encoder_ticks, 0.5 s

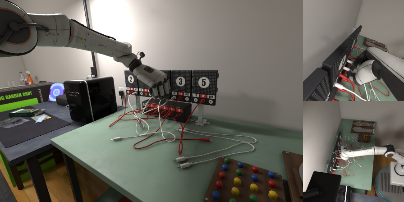R joints -11 38 62 -70 89 91, 814 -27 903, 33 -3 -95, 0 -100 3, 0, tips 34 53 176, 29 80 177, 9 62 104, -14 58 93, -30 56 83. Torso joints 328. Base. Camera 224 -402 1097, 77 58 -28, 59 -81 -6
1923,2483,2755,1250,3059,3085,0,34,53,176,29,80,177,9,62,104,-14,58,93,-30,56,83,328,0,0,2048

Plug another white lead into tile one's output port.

1924,2452,2799,1259,3019,3131,0,35,50,177,30,80,176,9,62,104,-14,58,93,-31,56,83,328,0,0,2048
